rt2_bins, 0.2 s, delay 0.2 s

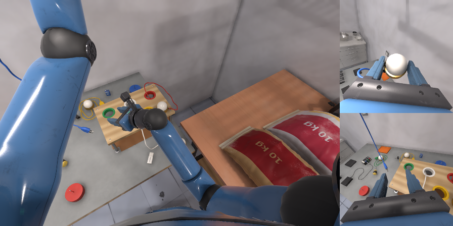R 505 151 1177, 51 70 -50, 80 -59 0, 50. L 587 339 1764, 37 88 -30, 93 -35 11, 61. Base. Head -8 55. Camera 102 -10 1733, 57 -8 -82, -14 -99 0

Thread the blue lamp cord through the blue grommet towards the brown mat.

0 128 137 138 134 124 131 118 129 125 140 129 136 132 116 128 128 128 128 128
